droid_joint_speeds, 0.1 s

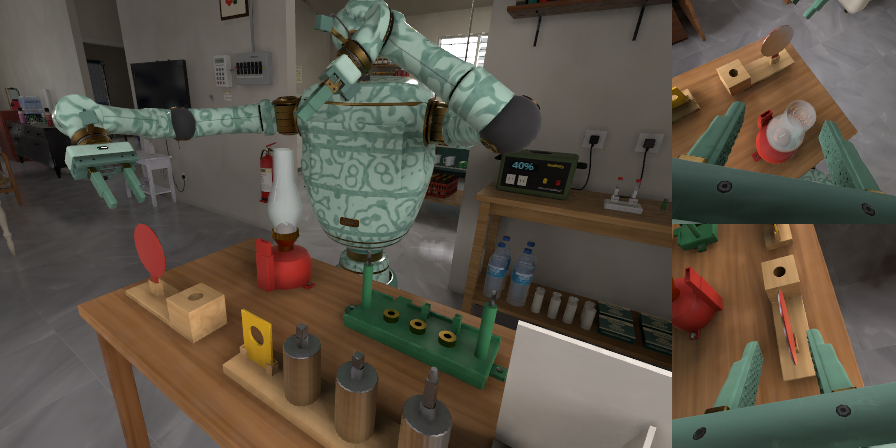R joints 90 54 -72 68 -85 93 -95, 605 -297 1005, 14 70 -70, 98 -20 0, 42. L joints 100 26 -52 125 115 -107 -105, 420 -2 1170, 40 -58 -71, -82 -57 0, 69. Torso joints 270. Base. Camera 1016 337 1196, -86 -38 -35, -41 91 2

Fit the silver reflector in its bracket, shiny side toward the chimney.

[-0.23, -0.06, 0.02, 0.00, 0.05, -0.23, 0.00, 0.68, 0.00, -0.01, 0.00, -0.01, -0.01, 0.00, -0.01, 0.37, 0.000, 0.000, 0.000, 0.00]
